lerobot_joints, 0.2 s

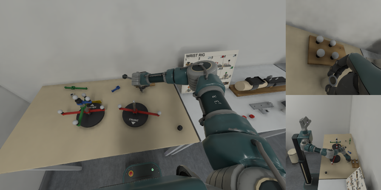R joints 84 22 -113 80 48 -70 107, 647 -84 42, 1 -1 -100, 85 -52 1, 18, tips 15 29 124, 24 61 126, 5 62 125, -10 40 60, -21 40 54. Torso joints 797. Base. Head -8 52. Camera 129 -13 631, 61 -8 -79, -14 -99 0
{"j1.pos": 84.1, "j2.pos": 22.0, "j3.pos": -112.9, "j4.pos": 79.7, "j5.pos": 48.2, "j6.pos": -70.5, "j7.pos": 106.8, "grip.pos": 18, "thumb_x.pos": 15.4, "thumb_y.pos": 28.8, "thumb_z.pos": 124.3, "index_x.pos": 24.3, "index_y.pos": 60.9, "index_z.pos": 125.6, "middle_x.pos": 5.5, "middle_y.pos": 62.1, "middle_z.pos": 124.9, "ring_x.pos": -9.9, "ring_y.pos": 40.2, "ring_z.pos": 59.9, "little_x.pos": -21.2, "little_y.pos": 39.6, "little_z.pos": 54.0, "t1.pos": 797.3, "forward.pos": 0.0, "left.pos": 0.0, "turn_left.pos": 0.0, "pan.pos": -8.0, "tilt.pos": 52.0}

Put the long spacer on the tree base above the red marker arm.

{"j1.pos": 85.6, "j2.pos": 22.8, "j3.pos": -112.2, "j4.pos": 82.3, "j5.pos": 48.9, "j6.pos": -72.4, "j7.pos": 106.9, "grip.pos": 3, "thumb_x.pos": 16.9, "thumb_y.pos": 44.1, "thumb_z.pos": 120.2, "index_x.pos": 22.4, "index_y.pos": 52.1, "index_z.pos": 122.6, "middle_x.pos": 5.4, "middle_y.pos": 55.6, "middle_z.pos": 122.6, "ring_x.pos": -9.9, "ring_y.pos": 40.7, "ring_z.pos": 58.2, "little_x.pos": -21.2, "little_y.pos": 40.6, "little_z.pos": 52.3, "t1.pos": 797.4, "forward.pos": -0.1, "left.pos": 0.0, "turn_left.pos": 0.0, "pan.pos": -7.9, "tilt.pos": 52.0}
